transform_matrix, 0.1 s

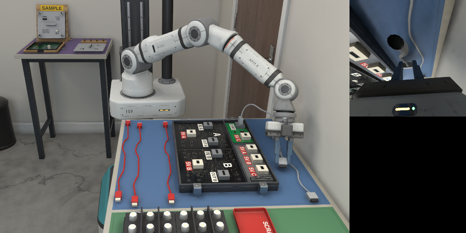R 693 444 850, 45 -10 -89, 22 97 0, 25. Base. Camera 1584 -26 1460, -89 12 -44, 12 99 2
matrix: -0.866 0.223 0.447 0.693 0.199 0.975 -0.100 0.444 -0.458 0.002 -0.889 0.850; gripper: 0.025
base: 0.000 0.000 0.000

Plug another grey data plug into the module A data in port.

matrix: -0.870 0.309 0.383 0.675 0.311 0.948 -0.058 0.429 -0.381 0.069 -0.922 0.888; gripper: 0.000
